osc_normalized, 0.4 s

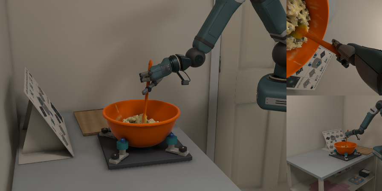R 569 352 265, 95 -1 -32, 3 100 3, 0, tips 64 96 79, 23 46 58, 5 45 53. Base. Camera 29 1611 606, 36 -89 -28, -93 -38 0

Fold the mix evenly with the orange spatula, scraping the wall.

[0.202, 0.190, 0.206, 0.014, 0.010, -0.007, 1.00, 0.000, 0.000, 0.000, 0.000, 0.000, 0.000, 0.000, 0.000, 0.000, 0.000, 0.000, 0.000]
